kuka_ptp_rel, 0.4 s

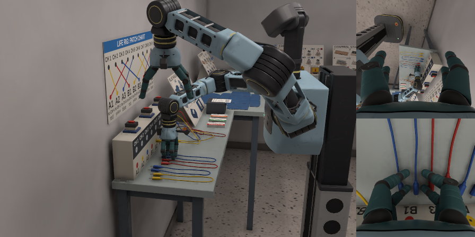R joints 86 44 -100 93 87 -78 -33, 495 -193 15, -2 0 -100, 11 99 0, 21, tips 19 -19 131, 19 19 131, -19 18 131, -19 -19 131. L joints 151 49 -123 82 -45 105 36, 438 274 404, 2 -20 -98, 100 8 0, 112, tips 19 66 131, 19 -66 131, -19 -66 131, -19 66 131. Torso joints 697. Base. Camera 289 1290 638, 11 -95 -29, -99 -11 -1

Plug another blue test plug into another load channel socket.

R: PTP_REL {A1 -0.01, A2 -0.05, A3 0.02, A4 -0.11, A5 0.03, A6 -0.02, A7 -0.07}
R: GRIP(10.5)
R: SET_thumb({thumb_x 0.0, thumb_y 6.0, thumb_z 0.0})
R: SET_index({index_x 0.0, index_y -5.1, index_z 0.0})
R: SET_middle({middle_x 0.0, middle_y -5.1, middle_z -0.1})
R: SET_ring({ring_x 0.0, ring_y 4.0, ring_z -0.9})
L: PTP_REL {A1 -0.07, A2 -0.09, A3 0.00, A4 -0.13, A5 0.01, A6 0.00, A7 -0.05}
